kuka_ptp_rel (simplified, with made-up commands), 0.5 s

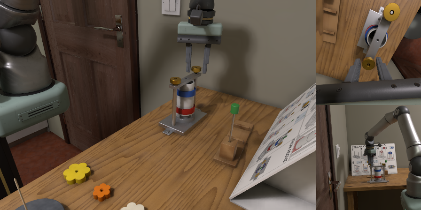R joints 81 32 29 94 -17 59 -73, 310 -469 151, 0 0 -100, -44 90 0, 34. Torso joints 513. Camera -245 -762 349, 70 55 -46, 61 -79 0

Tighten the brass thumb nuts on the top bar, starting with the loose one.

PTP_REL {A1 1.01, A2 0.45, A3 1.40, A4 -0.19, A5 -0.89, A6 0.39, A7 -5.64}
GRIP(15.9)
